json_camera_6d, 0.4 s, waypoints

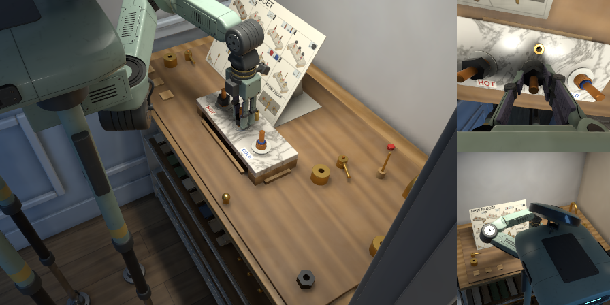R 37 -101 1100, 0 68 73, 63 57 -53, 33. Base. Camera 838, 0 -68 -73
{"arm": {"position": [0.037, -0.101, 1.100], "rotation": [0.779, -0.461, 0.426, 0.628, 0.572, -0.528], "gripper": 0.033}, "base": [0.000, 0.000, 0.000]}

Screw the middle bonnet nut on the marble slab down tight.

{"arm": {"position": [0.037, -0.101, 1.099], "rotation": [0.933, -0.265, 0.244, 0.361, 0.685, -0.633], "gripper": 0.000}, "base": [0.000, 0.001, 0.000]}
